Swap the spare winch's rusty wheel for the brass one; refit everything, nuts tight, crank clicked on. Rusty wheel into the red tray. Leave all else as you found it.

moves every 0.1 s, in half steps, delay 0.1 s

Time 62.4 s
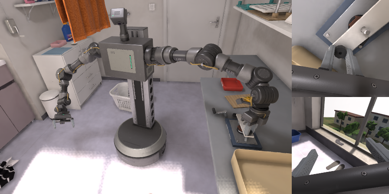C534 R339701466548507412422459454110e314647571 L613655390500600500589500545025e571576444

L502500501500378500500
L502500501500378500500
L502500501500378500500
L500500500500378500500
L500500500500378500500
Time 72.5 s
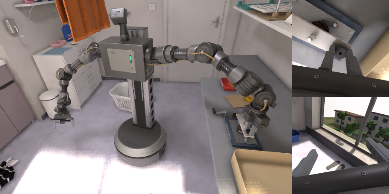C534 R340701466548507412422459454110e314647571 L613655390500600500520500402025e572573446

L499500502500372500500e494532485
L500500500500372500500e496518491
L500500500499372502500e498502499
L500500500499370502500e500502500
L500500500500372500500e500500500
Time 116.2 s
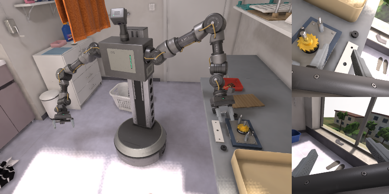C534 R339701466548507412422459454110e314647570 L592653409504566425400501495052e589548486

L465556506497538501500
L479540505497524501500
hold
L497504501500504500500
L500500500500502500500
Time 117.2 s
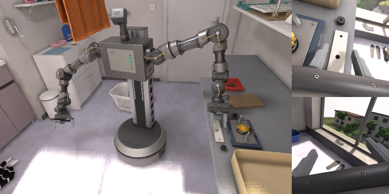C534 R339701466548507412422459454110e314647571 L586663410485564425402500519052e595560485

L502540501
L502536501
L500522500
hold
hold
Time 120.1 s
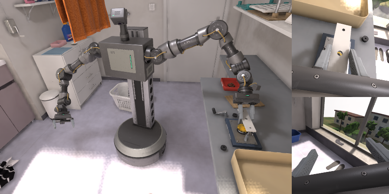C534 R340701466548507412422459454110e314647570 L616646404485564425402500520039e595557489

L500500500
L500502500
L502508501
L502514501
L502518501
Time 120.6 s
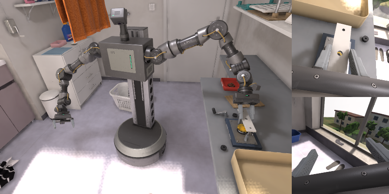C534 R339701466548507412422459454110e314647570 L616647404485564425402500519039e595557489

L500520500
L500526500
L500532500
L500532500
L500524500
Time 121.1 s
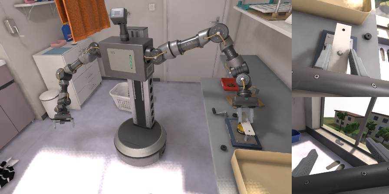C534 R339701466548507412422459454110e314647570 L616653404485564425402500520039e597561488

L499512502
L499504502
hold
hold
L500502500500500500513
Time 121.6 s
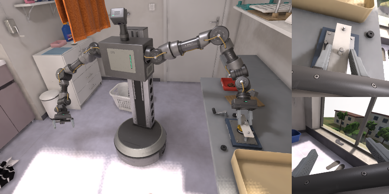C534 R339701466548507412422459454110e314647570 L616656404485564425402500519039e597564487

hold
hold
hold
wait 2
L500496500
L500484500
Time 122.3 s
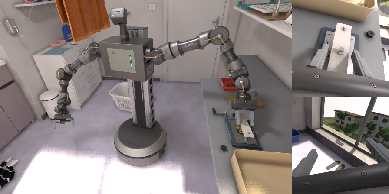C534 R339701466548507412422459454110e314647570 L616656404485564425402500519052e597564487

L498468499503498504500
L489456492515478522500
L475454484531454544500
L461456472543432560500
L452462467549420565500
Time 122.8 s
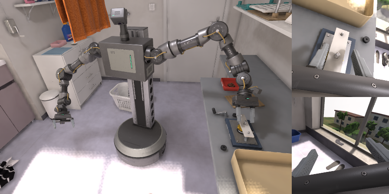C534 R340701466548507412422459454110e314647570 L614649403486569429401486506052e595557488

L447474460550410563500e460462460
L441486457548406558500e461476447
L440502456547400553500e461492433
L440512456545398547500e463506425
L445526459544394540500e462520415
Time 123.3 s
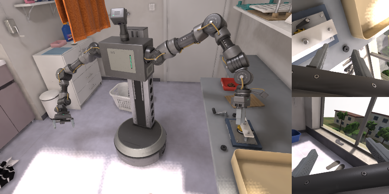C534 R339701466548507412422459454110e314647571 L601644394491587452440456433052e586549479

L448538462544392536500e461534408
L452554467543388530500e457546404
L456562472540388522500
L461568476538392514500
L464564478535398507500
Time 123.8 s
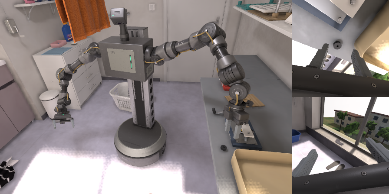C534 R339701466548507412422459454110e314647570 L589654386496598480527481406052e576557458

L473554483528416504500
L479542489521436500500
L489524494512464499500
hold
L500500500
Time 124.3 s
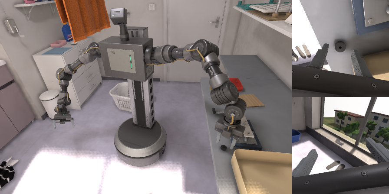C534 R339701466548507412422459454110e314647570 L583666382500600500578500438052e564570442

hold
hold
L500514500500500500485
L500528500
L500536500
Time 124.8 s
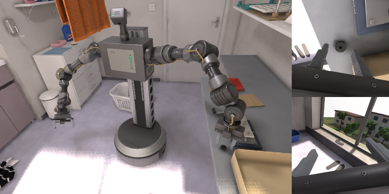C534 R339701466548507412422459454110e314647570 L583666382500600500579500439052e564571441

L501532498
L500520500
hold
hold
hold
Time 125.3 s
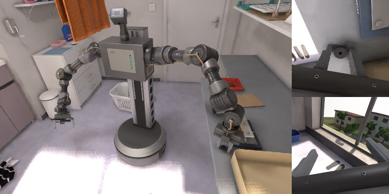C534 R339701466548507412422459454110e314647570 L583672382500600500579500439037e564575440

hold
L500500500500500500463
hold
hold
hold
hold
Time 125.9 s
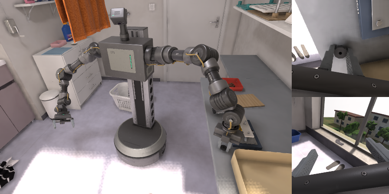C534 R339701466548507412422459454110e314647570 L583672382500600500579500439027e564575440

hold
L500494500
L500484500
L506472501500486500500
L518462505500464500500
L531452510500436500500
L541440513500414500500
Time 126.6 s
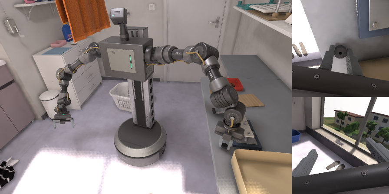C534 R339701466548507412422459454110e314647570 L584668382500600500584500446026e565573441

L547434514500400500500
L553434515500394500500
L558444515501392498500
L565460519503394499500
L571478520503396499500
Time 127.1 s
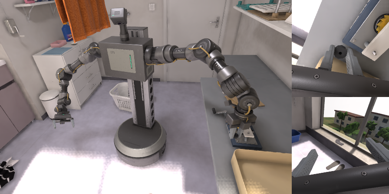C534 R339701466548507412422459454110e314647570 L595653385500600499598500522026e569571444

L574490522500402500500
L566498520500414500500
L552504517500432500500e506530497
L532506508501458498500e506512501
L514504503501480498500e505502503
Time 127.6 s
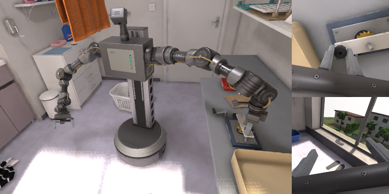C534 R340701466548507412422459454110e314647570 L611651390499600500557500583026e569579442

Le504498502
hold
hold
L500506500
L500512500
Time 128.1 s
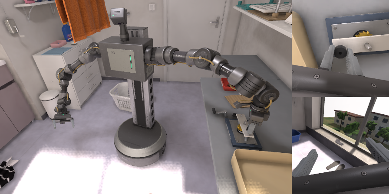C534 R339701466548507412422459454110e314647570 L613651390500600501549499587026e569579442

L502518501
L502518501500506500500
L502514501499546502500
L500506500499590502500
L500504500500620500500
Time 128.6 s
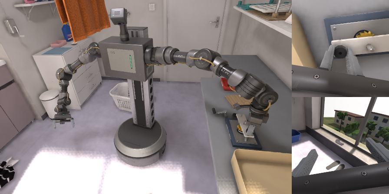C534 R339701466548507412422459454110e314647570 L613654390500600500556500583026e570580443

L500504500500626500500
L500504500500628500500
L500504500500628500500
L500504500500628500500
L500504500500630500500
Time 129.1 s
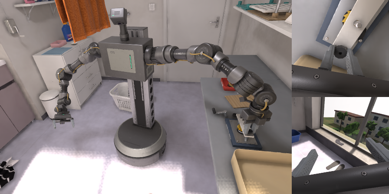C534 R339701466548507412422459454110e314647570 L613654390500600500600500498026e571574446

L500504500500628500500
L500504500500628500500
L502504501500628500500
L502504501500628500500
L502504501500628500500
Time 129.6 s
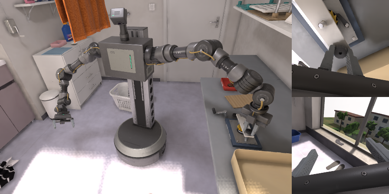C534 R339701466548507412422459454110e314647570 L613654390500600500549500413026e571569447

L500504500500628500500
L500504500500630500500
L500504500500628500500
L500504500500628500500
L500504500500628500500
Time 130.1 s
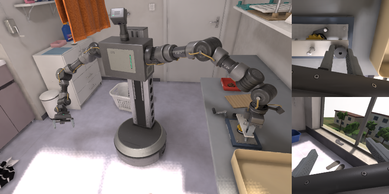C534 R339701466548507412422459454110e314647570 L613654390500600500450500413026e569568446

L500504500500628500500
L500504500500630500500
L500504500500628500500
L500504500500630500500
L500504500500628500500e507536492
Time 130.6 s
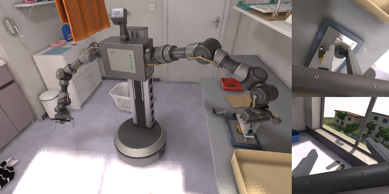C534 R339701466548507412422459454110e314647570 L613654390500600500400500499026e569571445

L500504500500628500500
L500504500500628500500
L500504500500628500500e511526501
L500504500500628500500e506516501
L500504500500628500500e502504501
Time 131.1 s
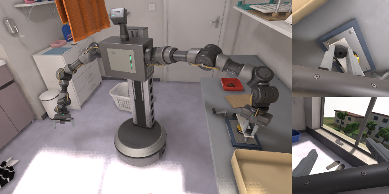C534 R339701466548507412422459454110e314647570 L613654390500600500448500585026e571578444

L500504500500628500500e501506498
L500504500500630500500e499504497
L500504500500630500500e500502500
L500504500500628500500e500502500
L500504500500628500500
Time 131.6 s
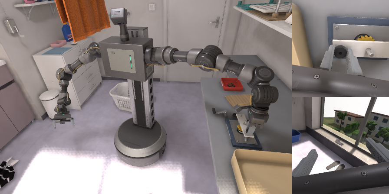C534 R339701466548507412422459454110e314647571 L613655390500600500547500588026e572579444

L500504500500622500500
L500504500500582500500
L499504502500538500500
L500504500500510500500
hold
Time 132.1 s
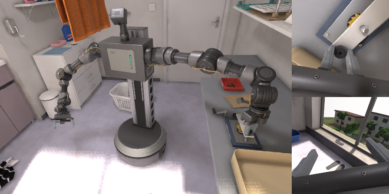C534 R339701466548507412422459454110e314647571 L613655390500600500595500531026e574583445

hold
hold
L499504502500500500510
L499504502500500500509
hold
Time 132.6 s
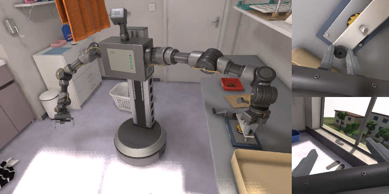C534 R339701466548507412422459454110e314647571 L613655390500600500595500530035e574584445

hold
L501498498500474500500
L501498498500430500500
L500498500499392502500
L500498500500376500500
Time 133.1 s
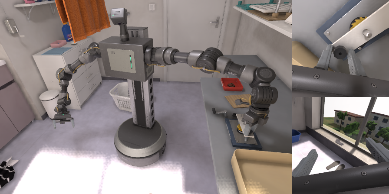C534 R339701466548507412422459454110e314647571 L613655390500600500584500554035e573582445

L499498502500370500500
L500498500500372500500
L500500500500372500500
L500500500500372500500
L500500500501372498500
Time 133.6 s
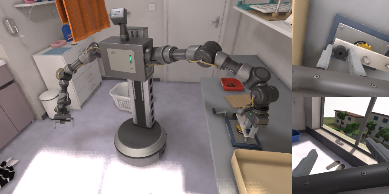C534 R339701466548507412422459454110e314647571 L613655390499600500495500600035e570574444

L500498500501374498500
L500498500500372500500
L500498500500372500500
L500500500500372500500
L500500500501374498500
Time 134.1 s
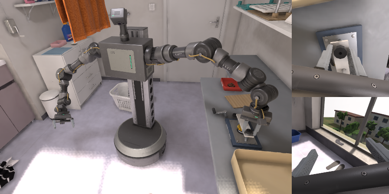C534 R339701466548507412422459454110e314647571 L613655390499600500411499545035e569569446

L500500500501372498500
L500500500501372498500
L500498500500372500500
L500498500500372500500
L500498500500372500500
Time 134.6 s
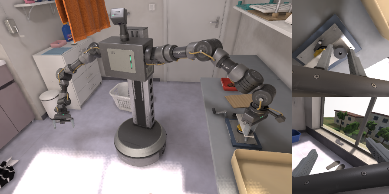C534 R339701466548507412422459454110e314647571 L613655390500600500416500446035e570569447

L502500501501372498500
L501500503501372498500
L500500500500372500500
L499500502500374500500
L500500500500372500500
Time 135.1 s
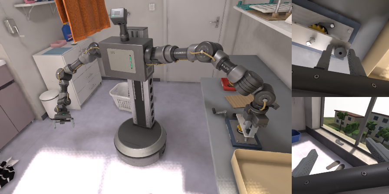C534 R339701466548507412422459454110e314647571 L613654390500600500506500400035e572572446

L500498500500374500500
L500500500500372500500
L500500500502372501500e495522488
L500500500502372501500e495510493
L500498500500372500500
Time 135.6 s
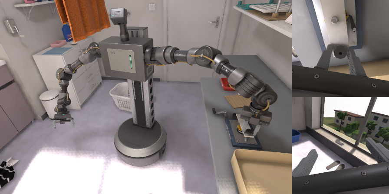C534 R339701466548507412422459454110e314647571 L613654390500600500589500455035e571578444

L499500502500372500500e502502501
L499500502500396500500
L500500500500442500500
L500500500500480500500
hold
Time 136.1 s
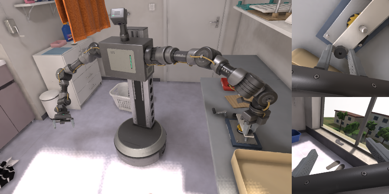C534 R339701466548507412422459454110e314647571 L613654390500600500595500530035e571579444

hold
L500498500500500500465
hold
hold
hold
L500500500500508500500
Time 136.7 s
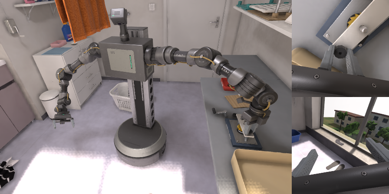C534 R339701466548507412422459454110e314647571 L613654390500600500595500531027e571579444

L500500500500546500500
L500500500500592500500
L500500500500620500500
L500500500500628500500
L500500500500630500500
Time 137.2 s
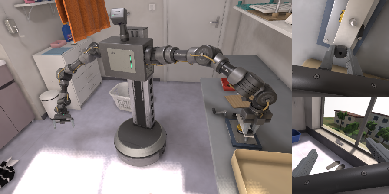C534 R339701466548507412422459454110e314647571 L613654390500600500599500484026e571576445

L500500500500630500500
L500500500500630500500
L500500500500628500500
L500500500500628500500
L500500500500628500500
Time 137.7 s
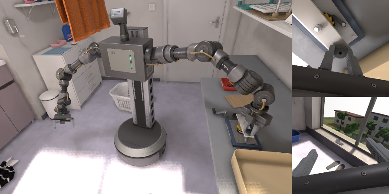C534 R339701466548507412422459454110e314647571 L613654390500600500535500406026e571571447

L500500500500628500500
L499500502500628500500
L499500502500628500500
L499500502500630500500
L499500502500628500500
